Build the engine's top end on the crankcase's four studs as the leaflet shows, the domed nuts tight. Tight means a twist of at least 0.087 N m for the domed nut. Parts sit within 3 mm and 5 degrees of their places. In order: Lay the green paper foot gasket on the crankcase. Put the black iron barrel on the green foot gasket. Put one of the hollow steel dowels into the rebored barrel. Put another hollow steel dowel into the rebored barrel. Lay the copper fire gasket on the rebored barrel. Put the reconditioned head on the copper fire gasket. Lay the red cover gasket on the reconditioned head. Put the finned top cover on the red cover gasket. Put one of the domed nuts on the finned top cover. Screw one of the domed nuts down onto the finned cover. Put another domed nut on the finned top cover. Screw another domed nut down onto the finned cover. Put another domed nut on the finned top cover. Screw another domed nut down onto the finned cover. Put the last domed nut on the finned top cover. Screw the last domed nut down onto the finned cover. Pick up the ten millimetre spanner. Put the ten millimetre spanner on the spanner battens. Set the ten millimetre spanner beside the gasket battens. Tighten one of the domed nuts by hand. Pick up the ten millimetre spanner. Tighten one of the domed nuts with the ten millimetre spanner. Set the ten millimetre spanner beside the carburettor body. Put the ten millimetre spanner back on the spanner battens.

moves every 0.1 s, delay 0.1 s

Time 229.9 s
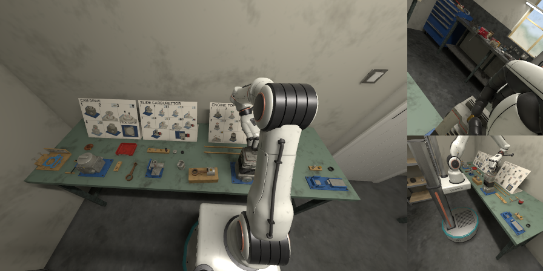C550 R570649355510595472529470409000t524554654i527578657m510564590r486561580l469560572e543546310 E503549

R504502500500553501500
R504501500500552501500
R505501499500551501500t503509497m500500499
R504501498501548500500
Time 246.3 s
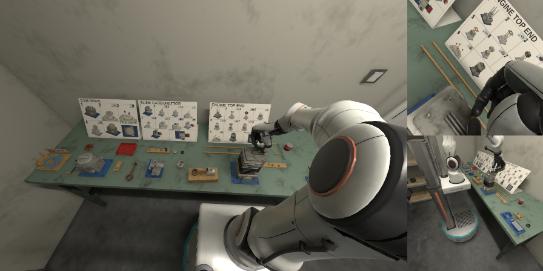C550 R572650357504598479477522595000t525553654i527579657m509562597r486557587l470557579e542530261 E503549

R501500497500529499500m500500496r500501496l500501497
R501500497500527498500m500500496r500501496l500501497
R501500497500526498500m500501496r500501497l500501497
R500500497500525499500
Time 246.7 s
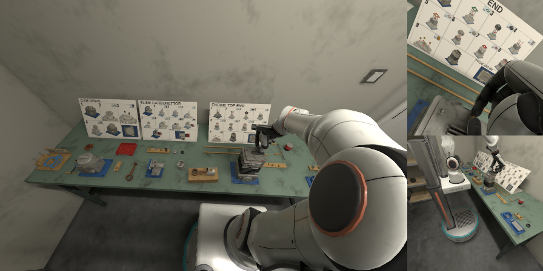C550 R572649357495598479519522596000t524553654i527579657m509562592r486558582l469559575e539530255 E503549

R500500497499525499500m500502498r500502498l500500498
R500500497499526499500
R500500496499526499500
R500500496499527499500m500500499r499502499
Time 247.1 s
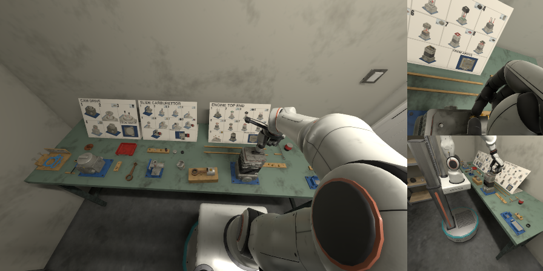C550 R572649356487598483554521581000t524553654i527579657m509564590r486560580l469559573e538531251 E503549

R500501497499528499500
R499501497500530498500
R498500497500532497500
R498501497500533496500
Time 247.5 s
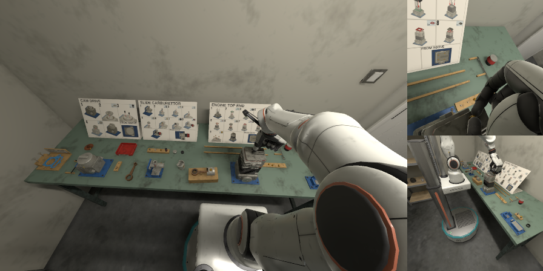C550 R572649356483598491584520551000t525554653i527579657m509564589r486561579l469559572e539531252 E503549

R497501497501531491500
R497501498501529486500
R497502498500530484500
R496502499498532482500
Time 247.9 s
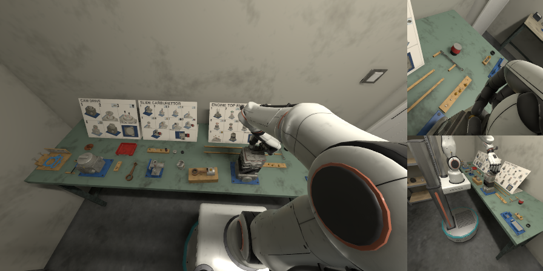C550 R571649356495600500600505507000t525554653i527578657m509564589r486561579l469559572e541530258 E503549

R496501500496534481500
R497501502494536483500
R498502503492538486500
R499502503492540489500
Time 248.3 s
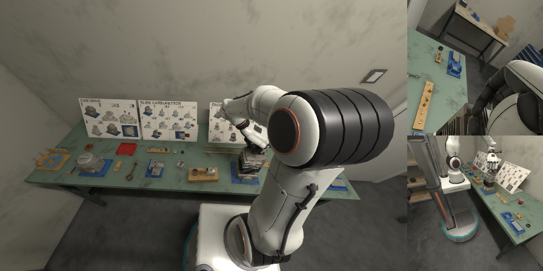C550 R571649355519598491588479457000t525553654i527578657m509564589r486561579l469559572e538533282 E503549

R500502503494545494500
R501502502497551499500
R503502502499553501500
R503502501500554501500
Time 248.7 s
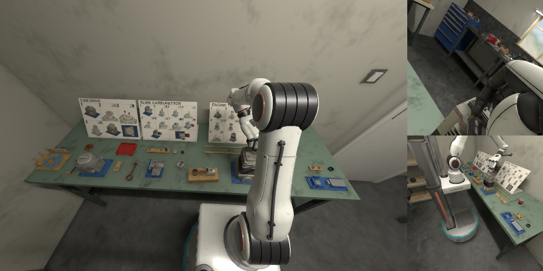C550 R570649355513595473538470412000t524553653i527578657m509564589r486561579l469559572e541545308 E503549

R503502501500554501500
R504502500500554501500
R504501500500551501500
R504501499500549501500
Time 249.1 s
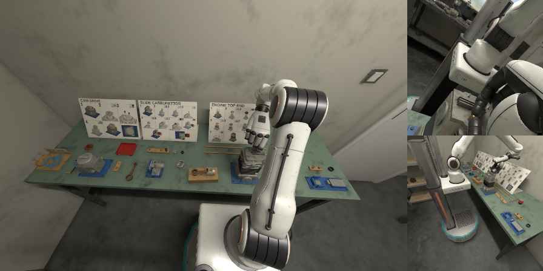C550 R570649356490596472464470412000t524553653i527578657m509564589r486561579l469559572e556553316 E503549

R503501498503544499500t501507498i501490494
R502501497506540496500
R501501497506531495500
R500501498504516497500
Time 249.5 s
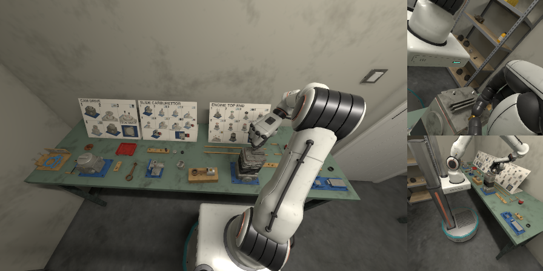C550 R570649357481597486417476449000t524553653i526578656m509564589r486561579l469559572e565549308 E503549

hold
hold
R500499498t502506498i502492495
R500497498t501502499i501497498
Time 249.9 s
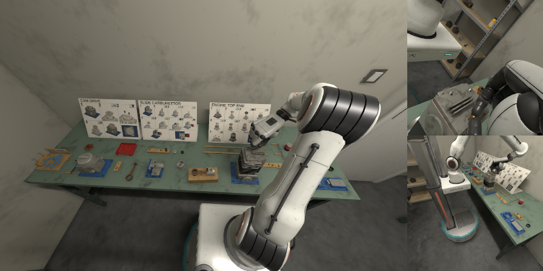C550 R570649358482598489413479456000t524553654i526578656m509564589r486561579l469559572e565546303 E503549

R500495498501499501500t500499500i500501500
R501493498500496502500
R500494499498484504500t500498500i499503501
R499498500496471506500t500496500i499507500m500499505r500499502l500499502
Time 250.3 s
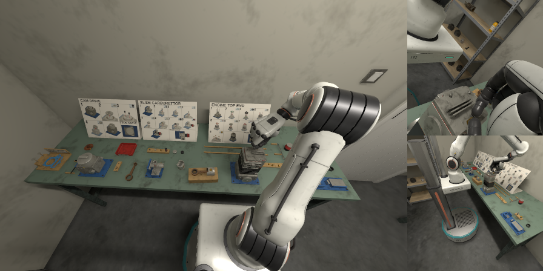C550 R570647357480597489416477451000t524552654i526578656m509564589r486561579l469559572e565546303 E503549

R498500501495463505500t500497500i499506500m500498510r500500505l501497507
R497500500496459502500m500498512r500498506l500499506
R496500499498456500500t500499501m500497506r500497510l501499504
R496500498499451499500m500499505l502498504
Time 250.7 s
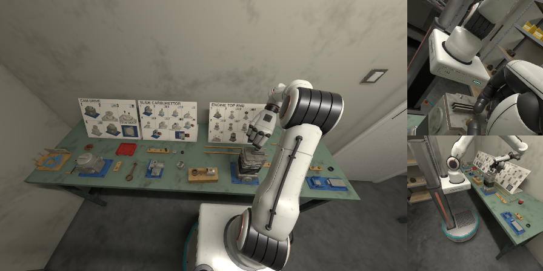C550 R570647356485596475456471415003t524549654i525585656m509561600r486560585l469557578e561552313 E503549

R497500497499446499500m500500503r500498506l502498504
R497500497499444499500r500500503l501498504
R498499497499444498500m500501502r500500502l500500502
R499499497499444499500m500501502l500500502
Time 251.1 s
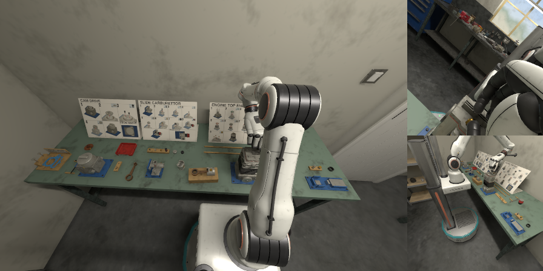C550 R570647355508596472530471409003t524548655i525585656m509560603r486557593l470555583e547548312 E503549

R500498496500445500500l500501502
R501499496504452504500m499501502
R502499496507460510500
R503500497507464515500
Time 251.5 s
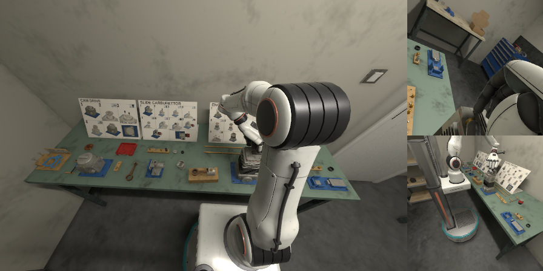C550 R572647355521597487585476453004t524548655i525585656m509561605r486557594l469555585e538537293 E503549

R503499497505464518500
R503498498503464520500
R504497499502466520500
R504497500500469516500
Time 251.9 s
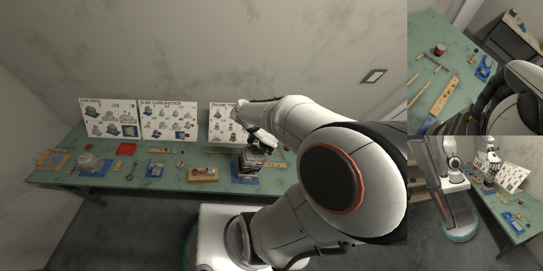C550 R571648355497600498600504504004t524548655i525585656m509561605r486557594l469555585e541530265 E503549

R503498501499471513500
R502498502498471510500
R502498502499470506500
R501498502501468502500i501500500
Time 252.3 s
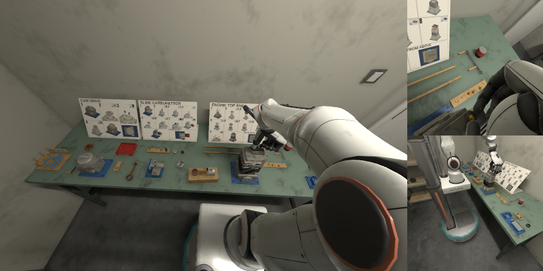C550 R571647356481598488586522546004t524548655i525585656m509561605r486557594l469555585e540530253 E503549

R501499501502468500500
R501499501502470500500
R501499501501472500500
R500499501501473501500i499499500
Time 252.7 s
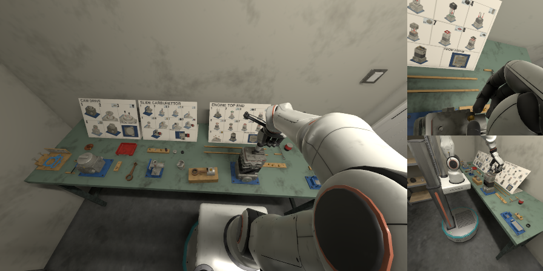C550 R572647356488598482556522580004t524548655i526585657m508562605r486557594l469555585e538531250 E503549

R500499501501474501500
R500499501501474501500
R500500501501474501500
R500500501501473501500
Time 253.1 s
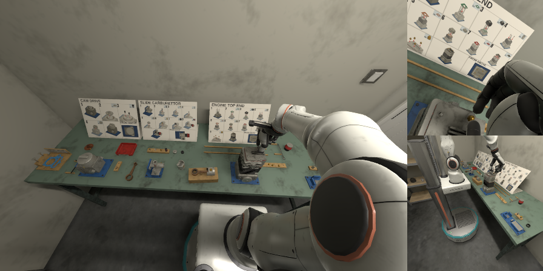C550 R572647356496598478520522595004t524548655i525585657m508562605r486557594l469555585e538531252 E503549

R499500501500472501500
R499499501500471501500
R499499501500469501500
R498500501500466501500
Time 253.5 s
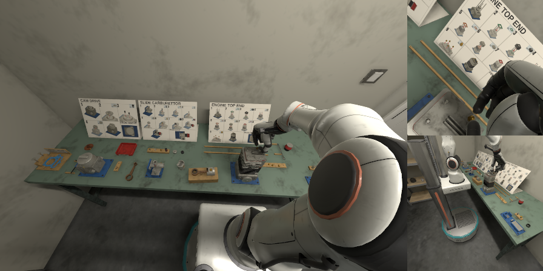C550 R572647357506597479478522595004t524548655i525585657m508562605r486557594l469555585e540530257 E503549

R498500501500465502500
R499502500501463503500
R499506500502462504500
R499507500502468504500
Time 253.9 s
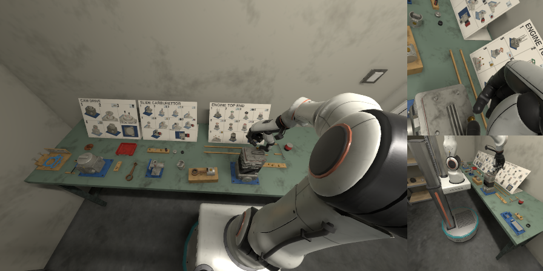C550 R572648357515598486432521570004t524548655i525585657m508562605r486557594l469555585e544531265 E503549

R500504500501483502500
R500501499500495501500i501500500
hold
hold
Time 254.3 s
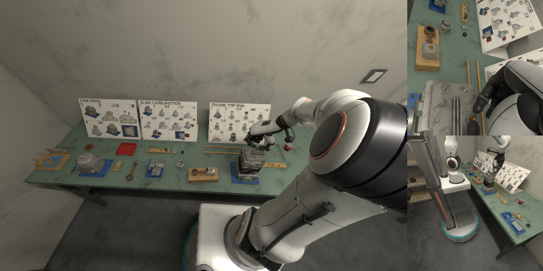C550 R572649358515598491417518553004t524548655i526585657m508562605r486557594l469555585e548531271 E503549

hold
hold
Ri499500500
R501500499
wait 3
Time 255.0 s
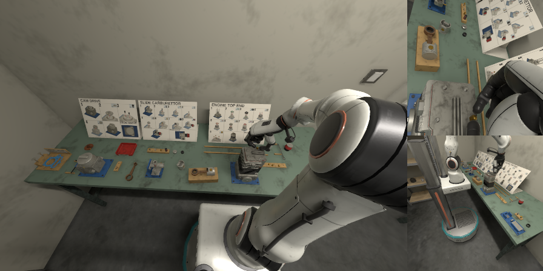C550 R572649357515598490417518553004t524548655i526585657m508562605r486557594l469555585e548531272 E503549

R500500500t500505500i500495500
R500501500
Rt500505500i500494500
Rt500499500i500495500
R499501499500501500500i500495500
